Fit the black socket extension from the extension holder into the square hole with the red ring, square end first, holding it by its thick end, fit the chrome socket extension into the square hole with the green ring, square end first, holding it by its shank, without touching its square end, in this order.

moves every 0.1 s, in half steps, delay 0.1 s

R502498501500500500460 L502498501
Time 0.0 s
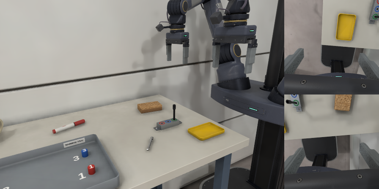C518 R539534476500600500454500589110e587453533 L569530403500600500454500589110e646453400

R501506487500500500460
R495516468500500500460
R491526442
R488536422
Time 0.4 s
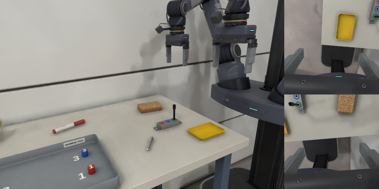C518 R538536471500600500454500589106e585453530 L569530403500600500454500589110e646453400

R485544412499500502460
R484548410499500502460
R485552412499500502464
R486556415
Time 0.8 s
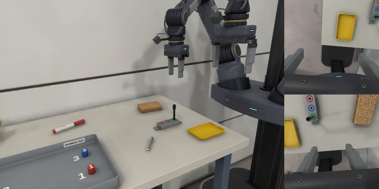C518 R534547451500600501454499589048e573457515 L569530403500600500454500589110e646453400

R487562424
R489572431
R493566452
R497554475
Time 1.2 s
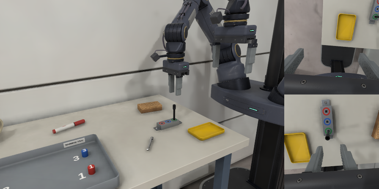C518 R531561435500600501454499589034e564466499 L569530402500600500454500589110e646453400

R498532493
hold
R501500503
hold
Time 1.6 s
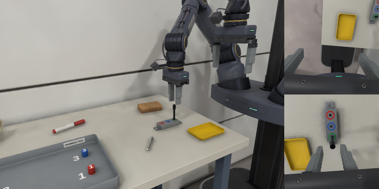C518 R530567433500600500454500589034e561469494 L569530403500600500454500589110e646453400

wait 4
R504498501
hold
hold
R501500503
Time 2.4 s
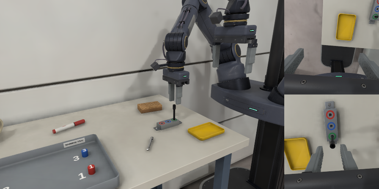C518 R531567433500600500454500589034e561469494 L569530403500600500454500589110e646453400

R499512502
R499524504
R500528504
R501526503
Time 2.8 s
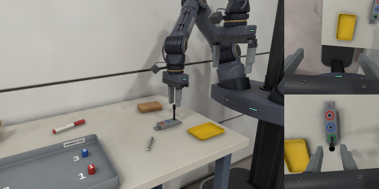C518 R530571434500600500454500589034e561470493 L569530403500600500454500589110e646453400

R501516503
hold
hold
R502498501498500499466
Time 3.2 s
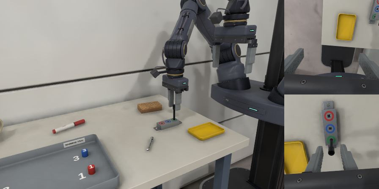C518 R530574434500600500454500589034e560471492 L569530403500600500454500589110e646453400

hold
R502500501500500500500
hold
hold
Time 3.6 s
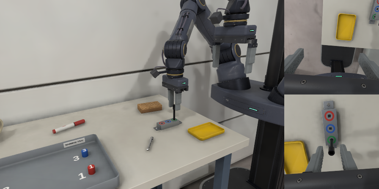C518 R530574434500600500454500589025e559471492 L569530403500600500454500589110e646453400

R501498503
hold
hold
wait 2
R501484503
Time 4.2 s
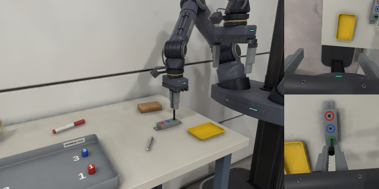C518 R530574434500600500454500589011e559471492 L569530403500600500454500589110e646453400

R498472499
R482468491
R464472482
R448484473
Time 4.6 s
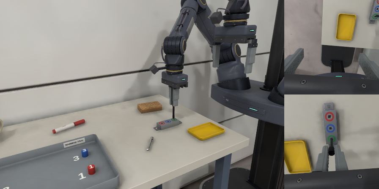C518 R529569433500600500454500589011e560471493 L569530403500600500454500589110e646453400

R445500470
R459512477
R480520490
R494512498
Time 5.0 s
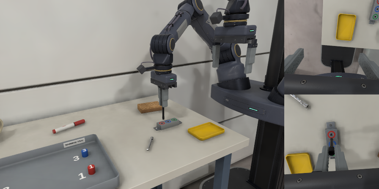C518 R518569427500600500454500589011e556477488 L569530402500600500454500589110e646453400

hold
hold
hold
R501504503
R501506503
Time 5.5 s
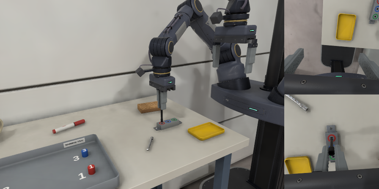C518 R517571427500600500454500589011e555478487 L569530403500600500454500589110e646453400

R502508501
R502508501
R502510501
R501512503
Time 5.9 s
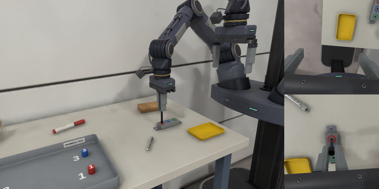C518 R517572427500600500454500589011e555479487 L569530403500600500454500589110e646453400

hold
R502502501
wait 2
R502502501500500500515
hold
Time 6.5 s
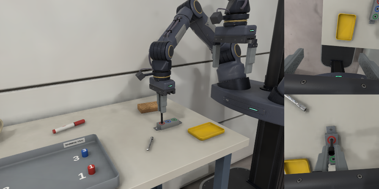C518 R517574427500600500454500589011e554480486 L569530403500600500454500589110e646453400

hold
hold
hold
hold
R501488503
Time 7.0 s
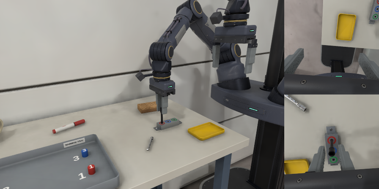C518 R517574427500600500454500589026e554480486 L569530403500600500454500589110e646453400

R501470503
R502460501
R502460501
R502470501
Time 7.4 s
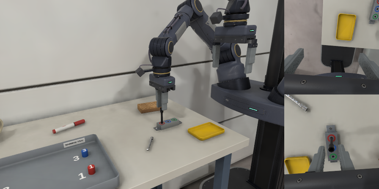C518 R517569427500600500454500589026e555478487 L569530403500600500454500589110e646453400

hold
hold
hold
R500474511 L486516503497512501460
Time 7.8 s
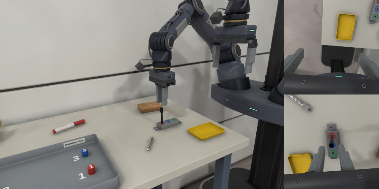C518 R517566427500600500454500589026e556477488 L569530403500600500454500589110e646453400

R497452525 L467534502493526502460
R490454556 L445550504487546501460
R485470587 L427556505482562502500
R480480604 L417560508478574500460
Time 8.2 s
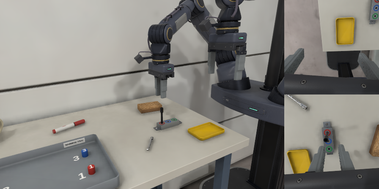C518 R516559433500600500454500589026e558472494 L562536403499600495472505596102e638455400

R479486606 L415554507475580497460
R481486608e508482572 L415552507474584494461
R481486607e509484568 L418548506474584490500
R483486603 L423544504473580487500
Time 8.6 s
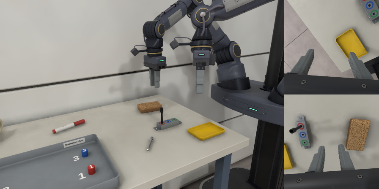C518 R511555456500600499454500589026e560466510 L544549404495598480531521593063e618463402

R483488603 L426542503472578484500
R482488600 L426542503471580480500
R484488595 L426542503468580477500
R489492571 L429544500467576474500
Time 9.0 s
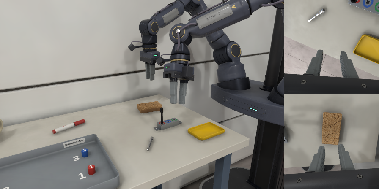C518 R507553479500600499454500589026e565463523 L526559405491593464580528553034e602474407

R493494545 L434546498468574472500
R497494523 L436554492468574468500
L446554489469566469500
L463552490477546478500
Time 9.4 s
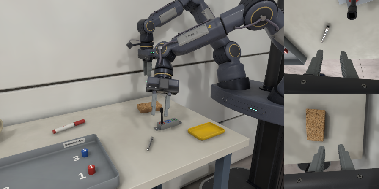C518 R505552490500600499454500589026e567462528 L511570405486585450599513495034e589488414

L480538490487524489500
L492520493
hold
hold
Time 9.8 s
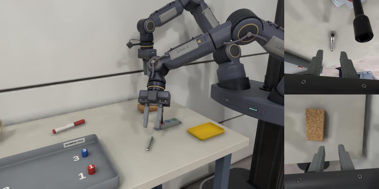C518 R505551490500600500454500589026e567462528 L505579403484581444596499472034e583498418

hold
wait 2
R503498497 L505496498
R504498495
hold
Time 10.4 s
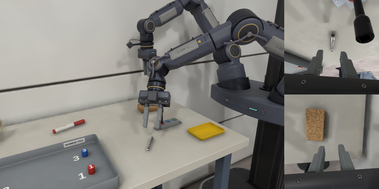C518 R505551490500600500454500589026e567462527 L505579403483581444596500472034e584497417

L504498500
hold
L501500496
L499518487500496500500
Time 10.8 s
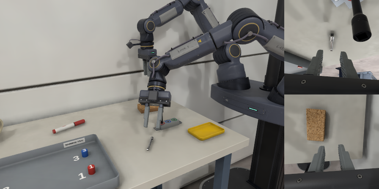C518 R505551489500600500454500589026e567462527 L506579403484581444596500472034e584497417

L497534475499490502500
L495540470
L497538471
L498530478500500500500
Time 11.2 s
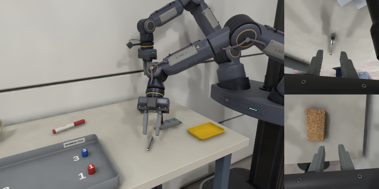C518 R505551489500600500454500589026e567462527 L504585398486581443597500476034e582502417

L500518485
L501508492
hold
hold
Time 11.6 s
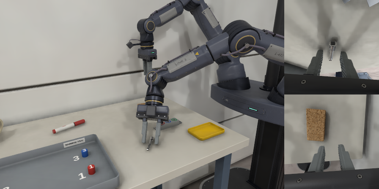C518 R505551489500600500454500589026e567462527 L504590395486581443597500476034e581506415

L503498499500500500466
hold
hold
hold
hold
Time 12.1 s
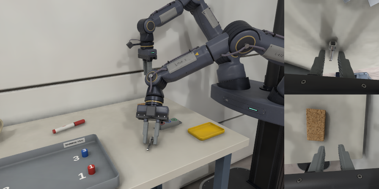C518 R505551489500600500454500589026e567462527 L504590395486581443597500476018e580506415

hold
hold
hold
L507478505509498506500
L511458511519496512500
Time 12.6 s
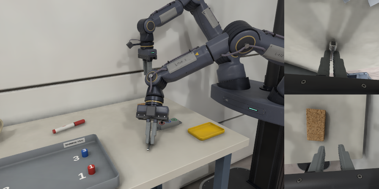C518 R505551489500600500454500589026e567462527 L504590395486581443597501476006e580506415

R504498500 L522450521538490519500
L532452532555484524500e558430418
L538458539563482525500e567440406
L542466545567482522500
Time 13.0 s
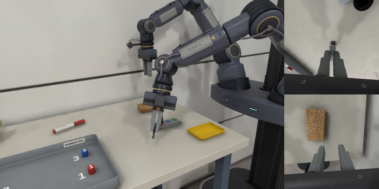C518 R505552489500600500454500589026e567462527 L509580401476592469597521489006e589492404

L545472548568480518500
R503500497 L545476550570480513500
R513502479 L546480553574480510500
R525506458 L547484555575482506500
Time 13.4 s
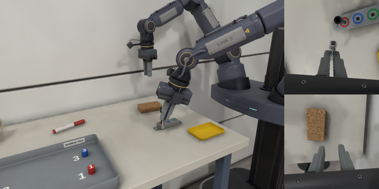C518 R505552489500600500454500589026e567462527 L518574411466593513593532517006e604485385

R537510435 L546490557574484499500
R545512419 L544494558572486496500
R548512411 L538504560571488494500
R548512418 L530512559563492493500
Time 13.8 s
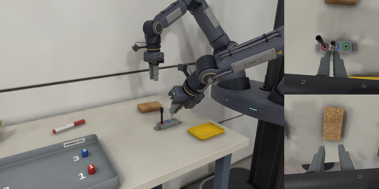C518 R513554474500600500454500589026e566461522 L528573424463575554590514542006e615494367

R539510434 L517520550539496494500
R525506458 L505522532514498497500
R514504480 L501514520
L502504507
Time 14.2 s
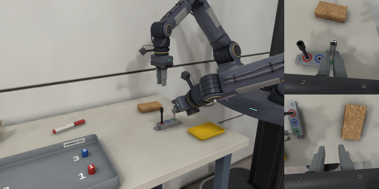C518 R520556461500600500454500589026e565462515 L531577433464561570589500546006e617510359

R502498501
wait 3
L499500502
R500500504
hold
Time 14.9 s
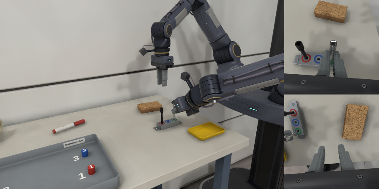C518 R520556460500600500454500589026e565462515 L530577433464561570589500546006e616510359

hold
R502498501
hold
L502500501
L503504503
L503506503
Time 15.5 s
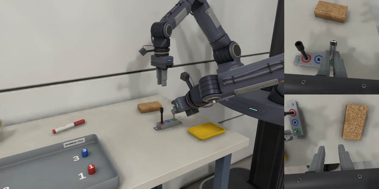C518 R520557461500600500454500589026e565462515 L530577433464562570589500546006e616510359

L502508501
L502508501
L502512501
L502510501
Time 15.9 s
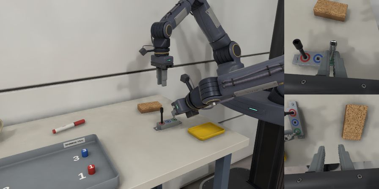C518 R520557461500600500454500589026e565462515 L530579433464561570589500546006e615511359

hold
hold
L502500501498500499518
hold
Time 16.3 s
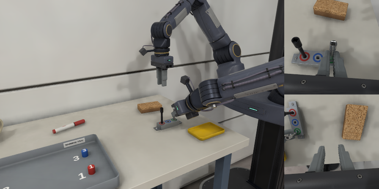C518 R520557461500600500454500589026e565462515 L530581433463561570589500546006e615513359

hold
hold
hold
hold
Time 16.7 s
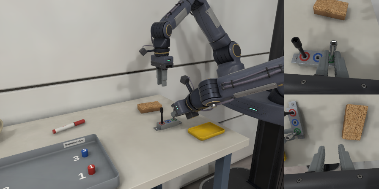C518 R520557461500600500454500589026e565462515 L530581433464562570589500546018e615512359

hold
hold
L507490494
L513472479
L520450465
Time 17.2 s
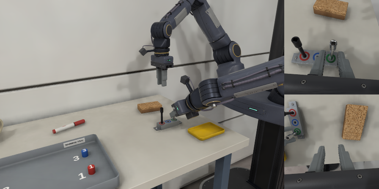C518 R520557461500600500454500589026e565462515 L531580433464562570589500546024e616511359

L528432451
L529436454
L522448461
L513468479
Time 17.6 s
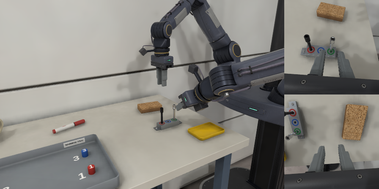C518 R520556461500600500454500589026e565462515 L536568423463562569588500547024e626504356

L505486493
hold
hold
hold
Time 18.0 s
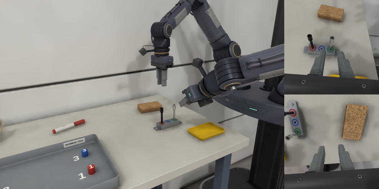C518 R520557461500600500454500589026e565462515 L537564420464562570589500546024e629502355

hold
hold
hold
hold
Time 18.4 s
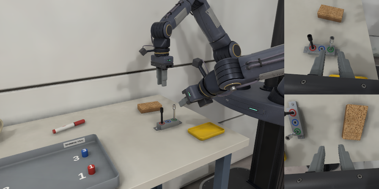C518 R520557461500600500454500589026e565462515 L537564420464562570589500546024e629502355

hold
hold
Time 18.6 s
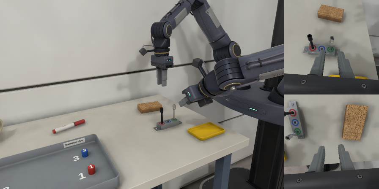C518 R520557461500600500454500589026e565462515 L537564420464562570589500546024e629502355

hold
hold
hold
hold
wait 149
done
